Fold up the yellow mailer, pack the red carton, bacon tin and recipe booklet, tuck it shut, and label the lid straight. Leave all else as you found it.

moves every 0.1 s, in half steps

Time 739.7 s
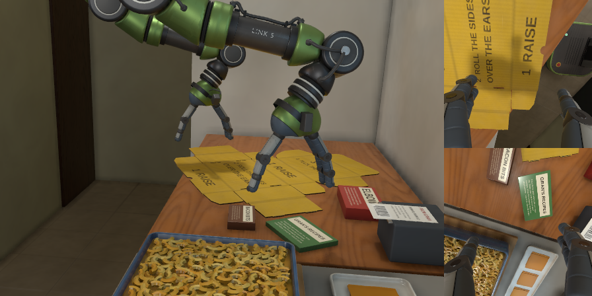C515 R533566451500600500595500532126t500425646i512574647m488574647e467483459 L491576572500600500405500468126t500575645i512426647m488426647e427488570

R496496501 L496498501
R499498501500496489500 L497496500499504501500
R494498503501492470500 L501494499499510504500
R492494506501488456500 L504492496500518506500
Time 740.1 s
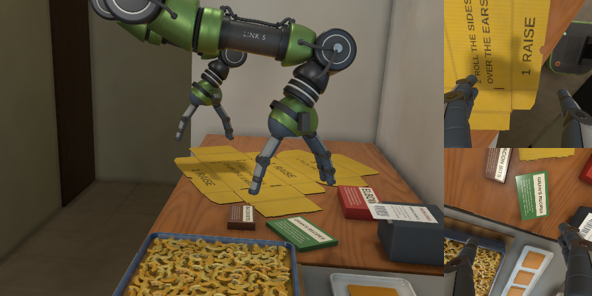C515 R534566452506600501594495533126t500425646i512574647m488574647e463487459 L491576572499600500405499470126t500575645i512426647m488426647e428487570

R493482518504484456500 L510486490501538504500
R501470534508480463500 L517478483500558503500
R512452559515474470500 L524472478500574500500
R523438580522466471500 L527472478499578499500
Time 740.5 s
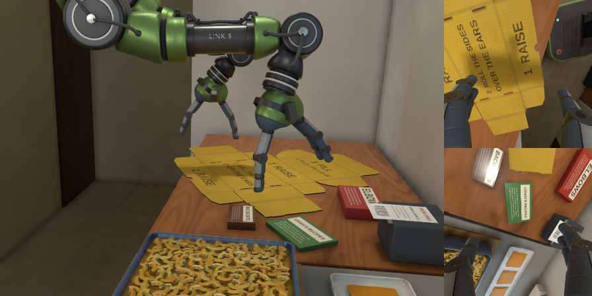C515 R535561458530595509584469544126t500425646i512574647m488574647e447498460 L495572569497600500400497505126t500575645i512426647m488426647e435481567

R528426594529460470500 L525472477500578497500
R530424599535458467500 L524468476500578497500
R526424597540456461500 L521466473500580497500
R527426596545454454500 L518464470500580497500
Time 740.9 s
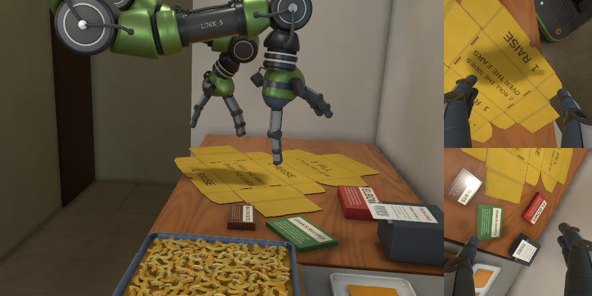C515 R541548476543582537562443554126t500425646i512574647m488574647e442501461 L500567565499600501414499551126t500575645i512426647m488426647e434481561

R526428594549454453500 L515462467500580497500
R527428593553456451500 L511460466501578499500
R528428594557456455500 L509456464500578500500
R530430593559456459500 L509452464500578500500
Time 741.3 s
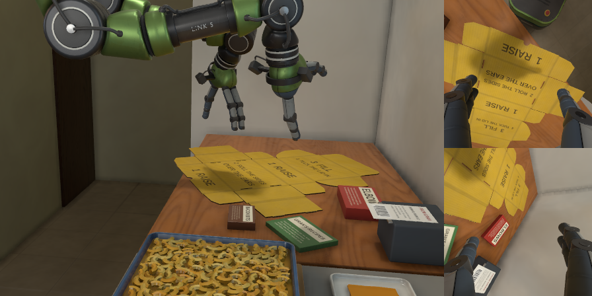C515 R546535493547552572529415543126t500425646i512574647m488574647e438502460 L502560559500600501447499585126t500575645i512426647m488426647e428486556

R531436586557458467500 L516448469499578499500
R527444576552464472500 L528446474499578499500
R519458558541472481500 L538446481497572500500
R512470539528482488500 L541454487499564501500
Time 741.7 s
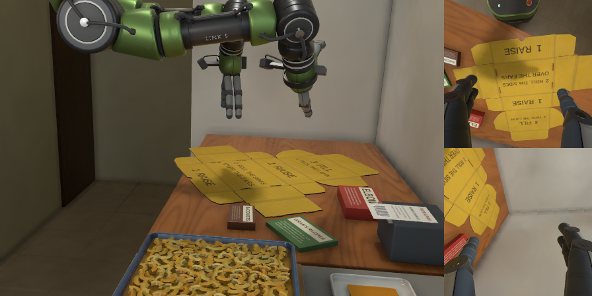C515 R550526505536524590509403522126t500425646i512574647m488574647e444500460 L507552554501600500484500599126t500575645i512426647m488426647e424489553

R506484520514490494500 L535464492499548501500
R500492508 L524476495500534500500
L511486500
hold
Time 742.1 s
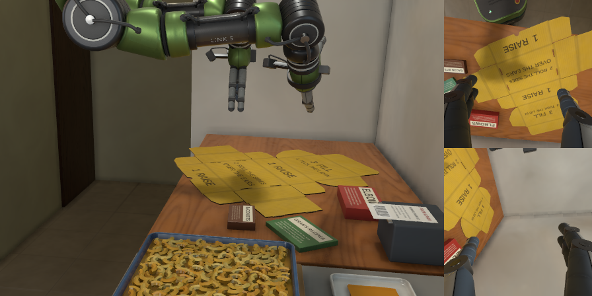C515 R551524508533517593506402516126t500425646i512574647m488574647e446498460 L512547553500600500509500600126t500575645i512426647m488426647e426488553

hold
hold
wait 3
R494496503 L494498500
L493496502
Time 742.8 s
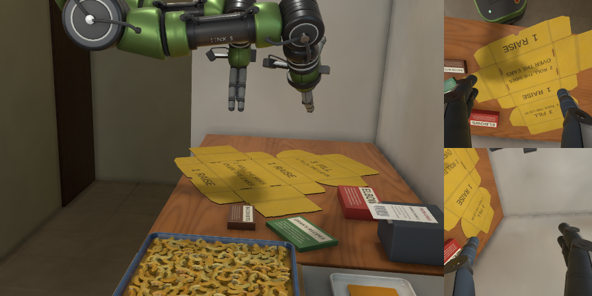C515 R551524508533517593506402516126t500425646i512574647m488574647e446499460 L512547553500600500509500600126t500575645i512426647m488426647e425488553

hold
hold
hold
hold
B500505496
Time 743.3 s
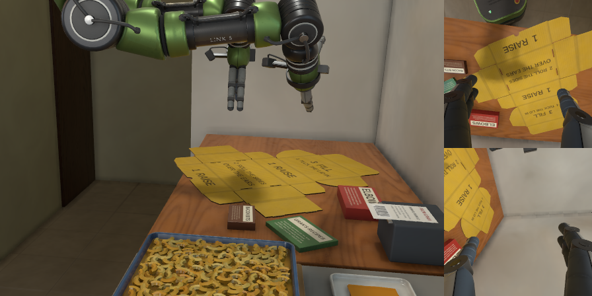C515 R551524508533517593506402516126t500425646i512574647m488574647e446499460 L512547553500600500509500600126t500575645i512426647m488426647e425489553

B501515490
B502526483
B503536477
L496500510497500500500 B504546470
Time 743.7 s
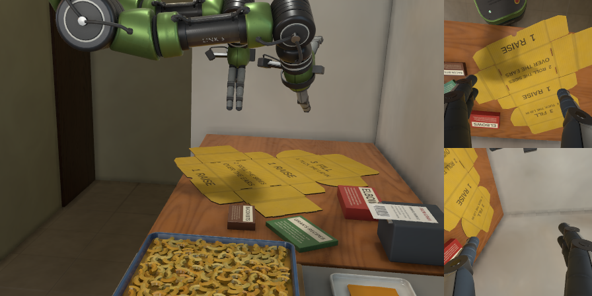C515 R549524508536517592506401516126t500425646i512574647m488574647e442499465 L512547554500600500512500599126t500575645i512426647m488426647e425489560

B505554465
B506560460
B507565457
B508569455
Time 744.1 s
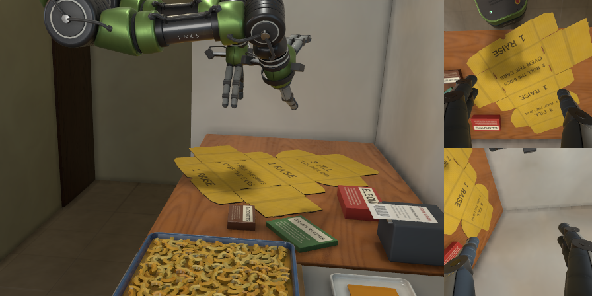C515 R542524513547517587508402515126t500425646i512574647m488574647e432499481 L511547563500600499524501597126t500575645i512426647m488426647e426488577

B508570454
L497498503 B508569454
B507568455
B506565457
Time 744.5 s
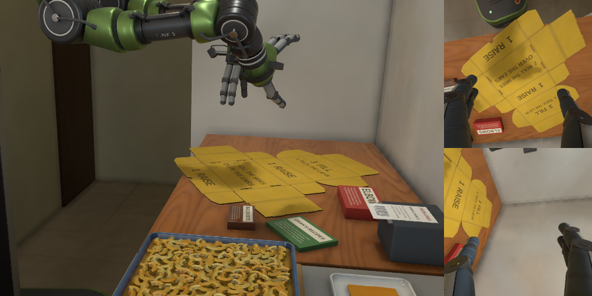C515 R537524517557517580510402514126t500425646i512574647m488574647e423499501 L512547571499600499535501594126t500575645i512426647m488426647e429488597

B506559461
B505552465
B504544471
B503535477
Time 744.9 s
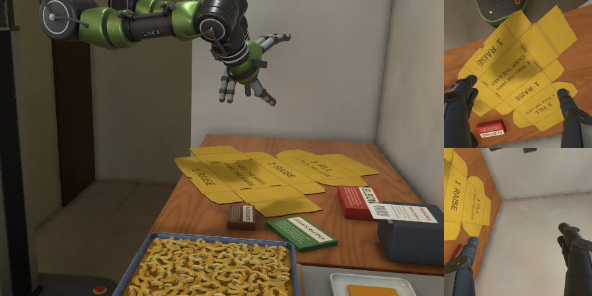C515 R532524523566518573512402513126t500425646i512574647m488574647e417499517 L514547579499600499546501589126t500575645i512426647m488426647e433488612

B502524484
B501514490
hold
hold
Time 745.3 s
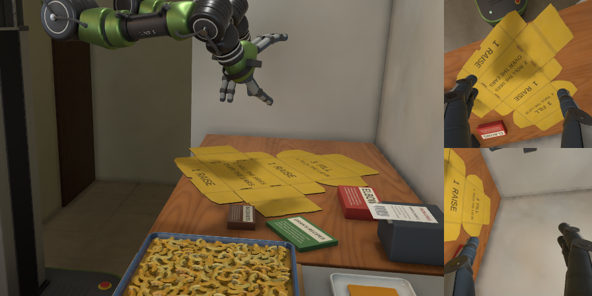C515 R531524524568518571512402513126t500425646i512574647m488574647e416499523 L514547581499600499549501587126t500575645i512426647m488426647e435489616

hold
hold
hold
hold
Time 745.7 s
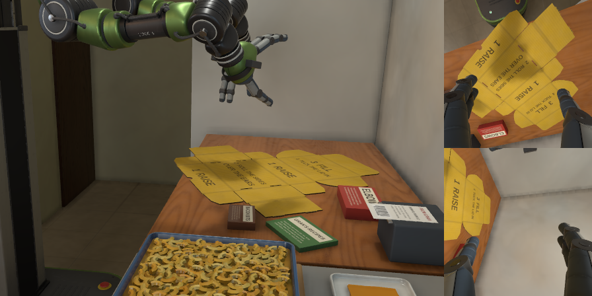C515 R531524523568517571512402512126t500425646i512574647m488574647e416499522 L514547580499600499549501587126t500575645i512426647m488426647e435489616

hold
hold
hold
hold
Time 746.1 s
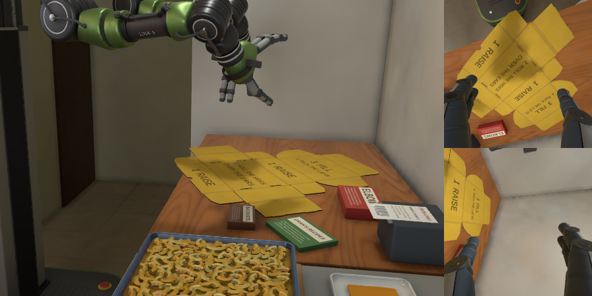C515 R531524523568517571512402513126t500425646i512574647m488574647e416499522 L514547581499600499549501587126t500575645i512426647m488426647e435489616

hold
hold
hold
R497504503e504504499 L497504503e504502499
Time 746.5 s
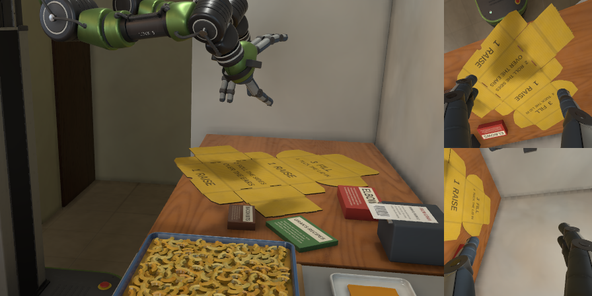C515 R531524523568517571512402513126t500425646i512574647m488574647e416499522 L514547580499600499549501587126t500575645i512426647m488426647e435489616

R497516503e504516499 L497516503e504514499
R497532503e504532499 L497532503e504530499
R499546501e504544499 L499548501e504542499
R499558501e504550499 L499560501e504548499
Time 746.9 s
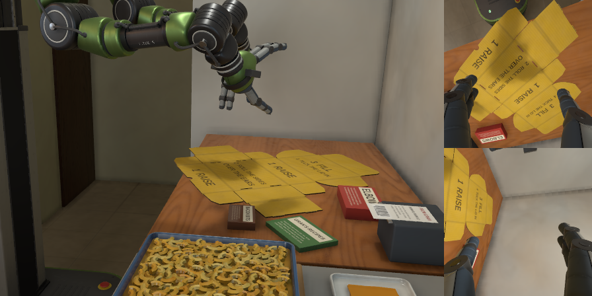C515 R531530523568517571512402513126t500425646i512574647m488574647e416503522 L514554580499600499549501587126t500575645i512426647m488426647e435493616

R499560501e504550499 L499560501e504550499
R497556503e504550499 L497556503e504550499
R497550503e504550499 L497550503e504548499
R497548503e504550499 L497548503e504548499
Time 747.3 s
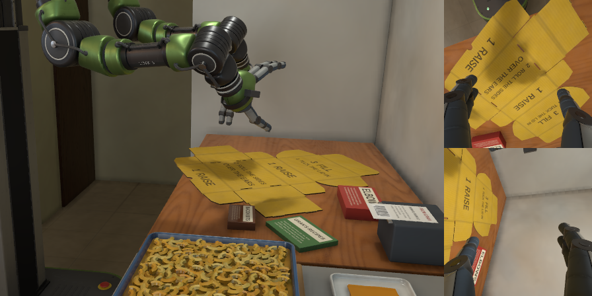C515 R531540523568517571512402512126t500425646i512574647m488574647e416512522 L514564580499600499549501587126t500575645i512426647m488426647e435502616

R497548503e504550499 L497548503e504548499
R499550501e504550499 L499550501e504548499
R499550501e504550499 L499550501e504548499
R499548501e504550499 L499550501e504548499
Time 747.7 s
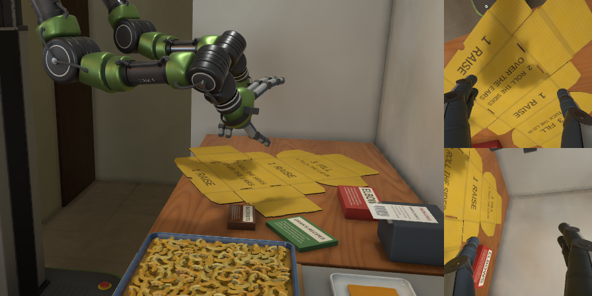C515 R531549523568517571512402512126t500425646i512574647m488574647e416521522 L514573580499600499549501587126t500575645i512426647m488426647e435511616

R497548503e504550499 L497548503e504548499
R497548503e504548499 L497548503e504548499
R497544503e504548499 L497544503e503548500
R499532501e504546499 L499534501e504546499
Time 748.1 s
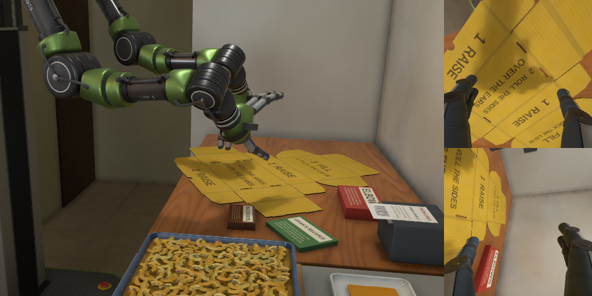C515 R530558523568517571512402512126t500425646i512574647m488574647e416530522 L514581580499600499549501587126t500575645i512426647m488426647e435520616

R499516501 L499518501
hold
hold
hold
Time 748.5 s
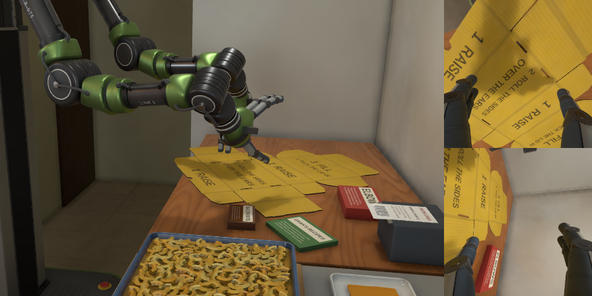C515 R531559523568517571512402513126t500425646i512574647m488574647e416534522 L514583580499600499549501587126t500575645i512426647m488426647e435524616

R497500503
hold
L500502503
L501516501
L506536500
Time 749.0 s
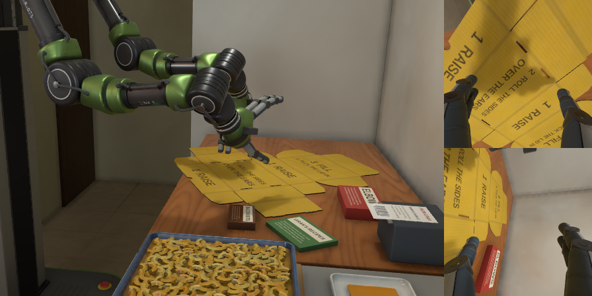C515 R531559523568517571512402512126t500425646i512574647m488574647e416534522 L514583580499600499549501587126t500575645i512426647m488426647e435524616

L508550497
L510554496
L507548498
L504534499
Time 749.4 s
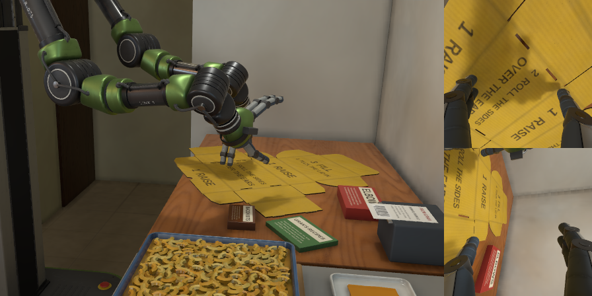C515 R531559523568517571512402513126t500425646i512574647m488574647e416534522 L516592579499600499549501587126t500575645i512426647m488426647e438521614

L501522501
L499510501
L499506501
L497506503
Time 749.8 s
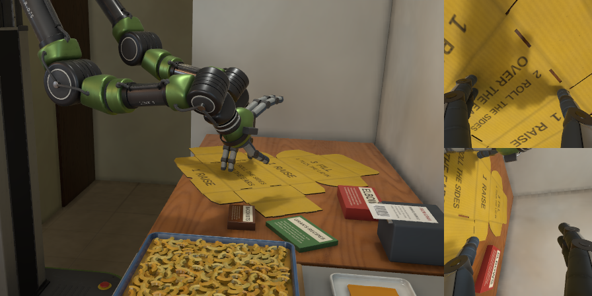C515 R530559523568517571512402513126t500425646i512574647m488574647e416534522 L517596579499600499549501587126t500575645i512426647m488426647e439520613

L499506501
L499504501
L499502501
hold
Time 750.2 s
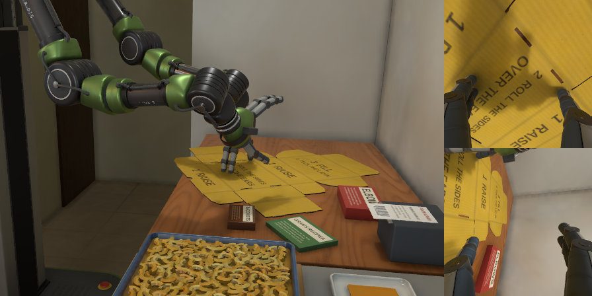C515 R531559523568517571512402512126t500425646i512574647m488574647e416534522 L517597579499600499549501587126t500575645i512426647m488426647e440519613

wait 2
L497500503
L497502503
L497504503
L497504503
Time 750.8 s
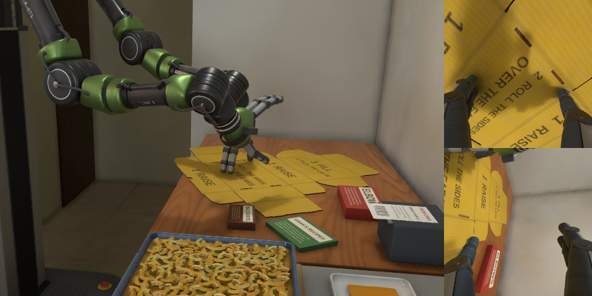C515 R531559523568517571512402513126t500425646i512574647m488574647e416534522 L517597579499600499549501587126t500575645i512426647m488426647e440519613

L497504503
hold
hold
L497506503500502500500
L499510504
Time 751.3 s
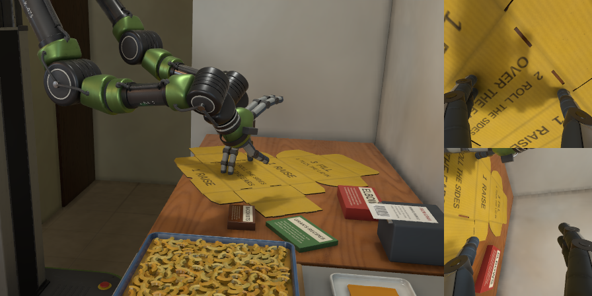C515 R530559523568517571512402513126t500425646i512574647m488574647e416534522 L517598579500600499549501587126t500576645i512426646m488426646e440519613

L499512507
L499510516
L499510527
L501510542i500502501m500502501
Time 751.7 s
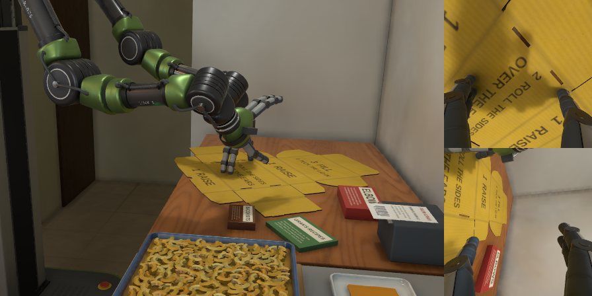C515 R530559523568517571512402512126t500425646i512574647m488574647e416534522 L517598581500600500550500587126t500575645i512424646m488424646e440519613

L500510558500502500500
L497510569499504501500
L487510571499508501500i500504502m500504502
L478510565500512503500i500505502m500505502
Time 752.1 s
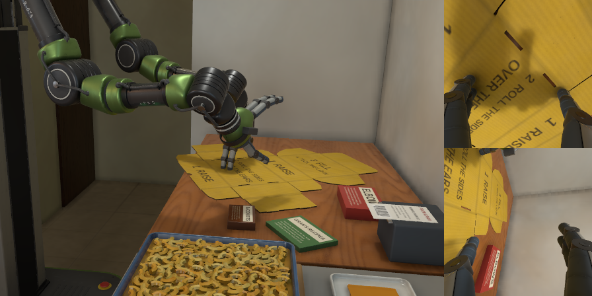C515 R530559523568517571512402513126t500425646i512574647m488574647e416534522 L517598591501600499552500585126t500575645i512424646m488424646e436526620

L470510549501516501500i500505502m500505502
L465510533501518501500i500506502
L464510520500518500500t500499501
L463510515500518503500t500498501m500504502
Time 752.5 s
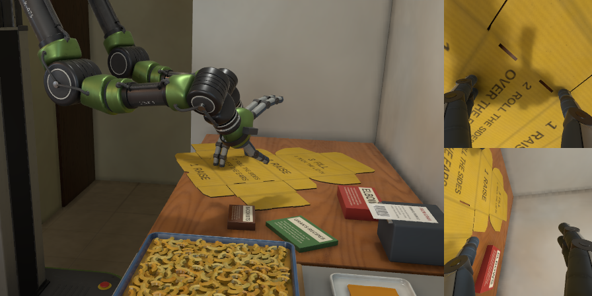C515 R530559523568517571512402512126t500425646i512574647m488574647e416534522 L512598596501600499561501580126t500577645i512426647m488426647e428532626

L462510513501518501500m500504501
L461510512501520501500
L459510511501520501500t500496501
L461510509501520501500t500496502
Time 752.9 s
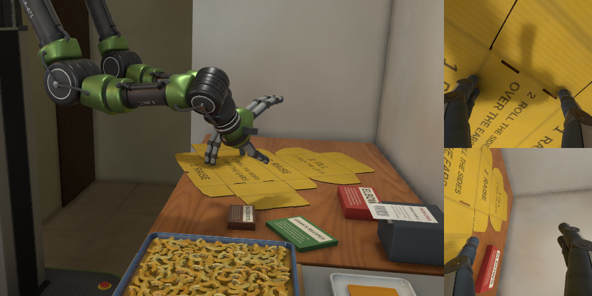C515 R530559523568517571512402513126t500425646i512574647m488574647e416534522 L507598597500600499569501572126t500577644i512428647m488428647e422536630

L461510509503518500500t500495502i500502501m500501501
L462510508503518500500
L461510509503520500500t500495502i500501500m500499500
L462510508501520501500t500495502
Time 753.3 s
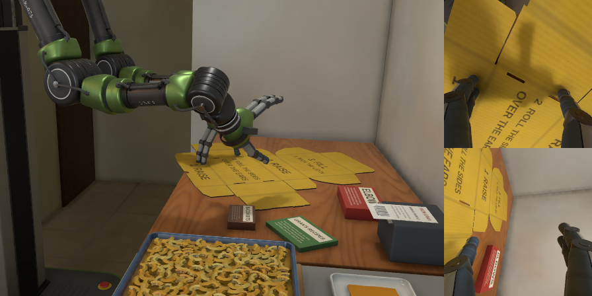C515 R530559523568517571512402512126t500425646i512574647m488574647e416534522 L502598597500600499575501566126t500576645i512428647m488428647e416539633

L462510508501520501500
L462510508500520500500i500500501
L460510506500520500500
L460510506501518501500t500495502i500500501
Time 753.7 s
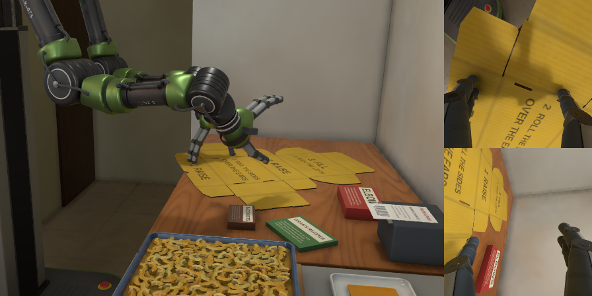C515 R530559523568517571512402513126t500425646i512574647m488574647e416534522 L496598598500600499583501556126t500576645i512427647m488427647e410541636

L463510506501518501500m500499500
L466510506501516501500i500501500
L470510505500514500500i500501500
L475510503500512500500t500495502
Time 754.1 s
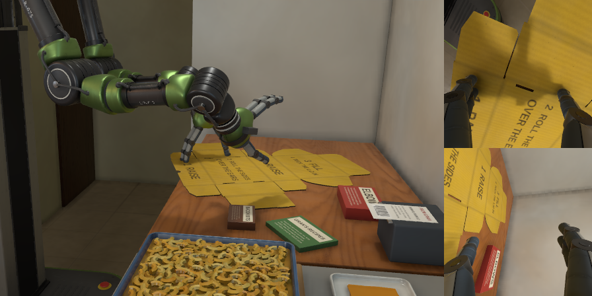C515 R530559523568517571512402513126t500425646i512574647m488574647e416534522 L492598599500600499587500549126t500576645i512426647m488426647e405543639

L480510503501510501500
L485510504
L489510503501504501500m500500499
Lt500494502
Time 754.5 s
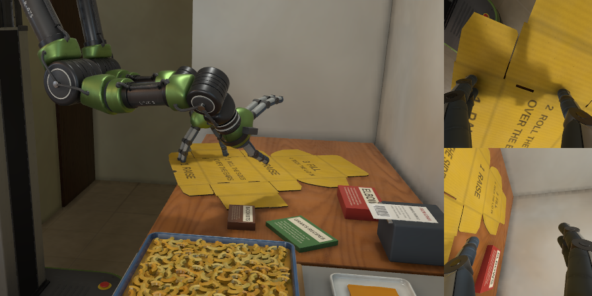C515 R530559523568517571512402513126t500425646i512574647m488574647e416534522 L490598599500600499589500546126t500576645i512426647m488426646e403543640

hold
Lt500494503
Lt500494503
Lm500500501
L493500504t500493503
L496490501499500501500
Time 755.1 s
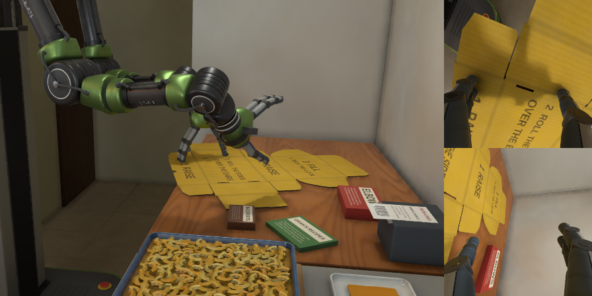C515 R530559523568517571512402513126t500425646i512574647m488574647e416534522 L490598599500600500589500546126t500575646i512426647m488425646e403543640

L514486491499488501500
L539484477500472500500i500501500m500501500
L566486461500454500500t500499500i500500499
L577492452500444500500t500504498i500499500
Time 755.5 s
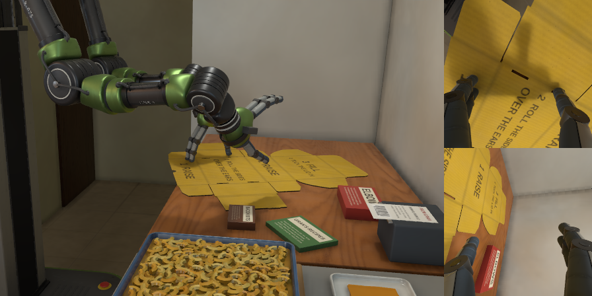C515 R530559523568517571512402513126t500425646i512574647m488574647e416534522 L497595594500600499579501561126t500570648i512427647m488427647e410541635

L574502452500446500500t500505498i500499500
L560508461500456500500
L535514478500474500500t500503499
L514514491
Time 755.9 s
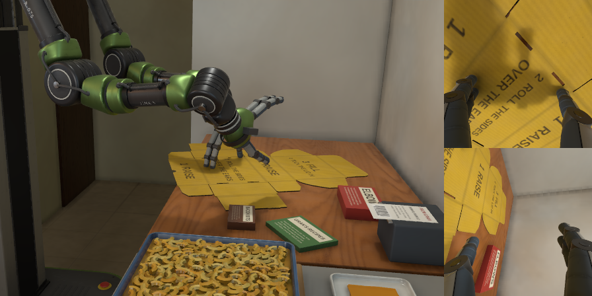C515 R531559523568517571512402512126t500425646i512574647m488574647e416534522 L507597588499600500562501578126t500575646i512426647m488427647e425533624

L500514500
L499512501
hold
L499510504500500500500
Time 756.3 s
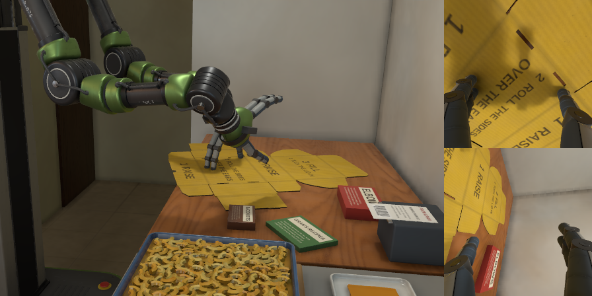C515 R530559523568517571512402513126t500425646i512574647m488574647e416534522 L507598588500600500562500579126t500576646i512426647m488426646e426532623

L499510507t500499500
L499510513
L499510527
L498510540m500501501
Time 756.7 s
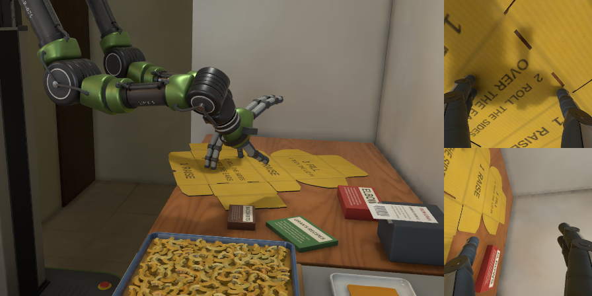C515 R530559523568517571512402512126t500425646i512574647m488574647e416534522 L507598589500600500562500579126t500574646i512424646m488424646e425533624

L492510551499506501500i500503501
L485510555500512503500
L478510546500516503500i500505502m500504502
L474508533501518501500
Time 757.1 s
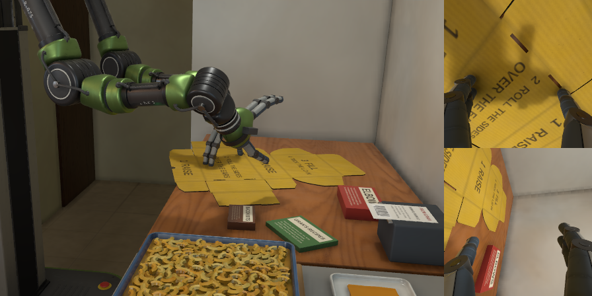C515 R530559523568517571512402513126t500425646i512574647m488574647e416534522 L506598597500600499567500575126t500576645i512425646m488424646e421536629

L471510519500518500500i500505502m500504502
L469510515500520500500m500504501
L468510510501520501500m500504501
L468510510501520501500m500504501
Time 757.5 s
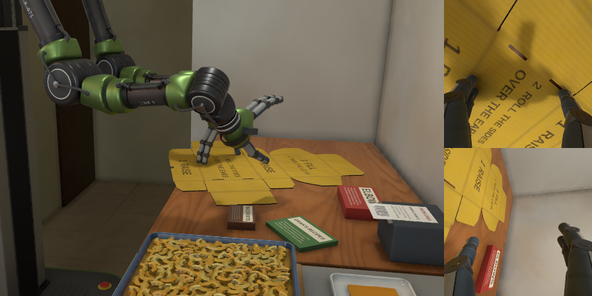C515 R531559523568517571512402512126t500425646i512574647m488574647e416534522 L502598598500600499574501567126t500577644i512426647m488427647e416539633

L468510510501520501500
L468510508501520501500t500497502
L468510508503520500500t500496502
L468510508503522500500m500501501
